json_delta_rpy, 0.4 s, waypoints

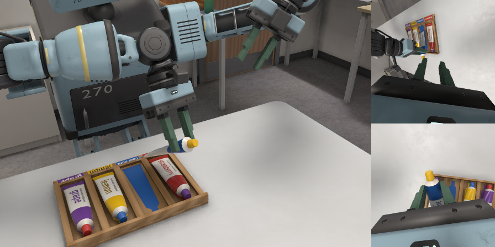R 553 34 139, 47 6 -88, 32 -94 11, 36. L 521 219 275, 0 -58 -81, 39 75 -53, 31. Base. Camera 1117 -204 553, -78 35 -51, 43 90 -5

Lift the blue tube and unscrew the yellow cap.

{"right": {"position": {"x": -16.5, "y": 61.4, "z": 31.3}, "rotation": {"roll": -4.0, "pitch": -20.4, "yaw": 15.5}, "grip": 0.27}, "left": {"position": {"x": -0.5, "y": -0.3, "z": 0.1}, "rotation": {"roll": 0.0, "pitch": 0.1, "yaw": 0.2}}}
